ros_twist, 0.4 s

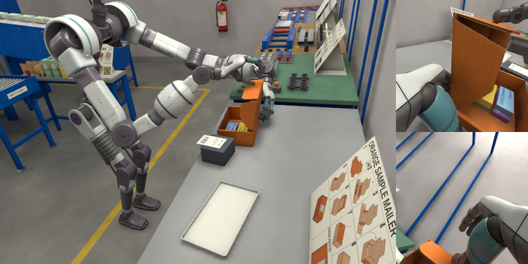R 858 19 1080, 75 29 -60, 56 22 80, 50, tips 21 24 153, 30 94 154, 6 95 154. L 842 79 861, -46 -48 -74, -73 69 1, 98, tips 21 2 154, 30 -117 155, 6 -118 155. Base. Camera 1089 -1250 1565, -34 79 -51, 93 34 -10

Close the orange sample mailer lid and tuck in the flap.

right_twist: {linear: {x: -0.030, y: 0.009, z: -0.037}, angular: {x: -0.39, y: 0.96, z: 0.01}}
right_gripper: {position: 0.057}
right_thumb: {thumb_x: 0.001, thumb_y: -0.003, thumb_z: -0.001}
right_index: {index_x: 0.000, index_y: 0.000, index_z: 0.000}
right_middle: {middle_x: 0.000, middle_y: 0.000, middle_z: 0.000}
left_twist: {linear: {x: 0.002, y: 0.000, z: -0.001}, angular: {x: 0.00, y: 0.00, z: 0.00}}
left_gripper: {position: 0.097}
left_thumb: {thumb_x: 0.000, thumb_y: 0.000, thumb_z: 0.000}
left_index: {index_x: -0.004, index_y: -0.004, index_z: -0.001}
left_middle: {middle_x: 0.000, middle_y: 0.000, middle_z: 0.000}
cmd_vel: {linear: {x: 0.000, y: 0.000}, angular: {z: 0.000}}
